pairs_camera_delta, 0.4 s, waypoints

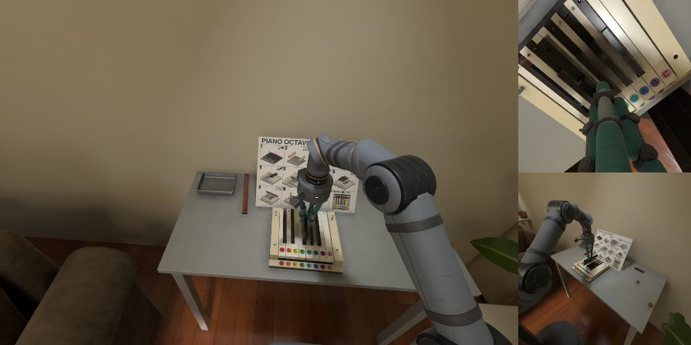R 167 164 822, 0 75 66, 100 5 -6, 18. Base. Camera 799, 0 -75 -67

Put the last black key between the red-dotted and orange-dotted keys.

position x=-62 y=+1 z=+29 rotation rx=+0.6 ry=+0.0 rz=+0.7 grip=-7
